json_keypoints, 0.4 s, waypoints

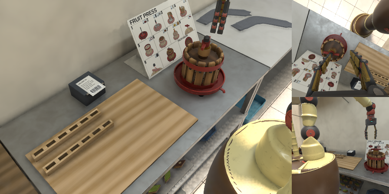R 519 -261 359, 1 0 -100, -59 81 -1, 70. Base. Camera -13 509 884, 54 -43 -72, -61 -79 1
{"arm": {"points": [518.0, -260.2, 478.7, 545.4, -296.9, 359.0, 491.9, -224.3, 358.4]}, "base": [0.0, 0.0, 0.000]}

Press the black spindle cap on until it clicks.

{"arm": {"points": [509.0, -254.8, 481.8, 535.1, -290.9, 361.6, 481.6, -218.3, 362.0]}, "base": [0.0, 0.1, 0.000]}
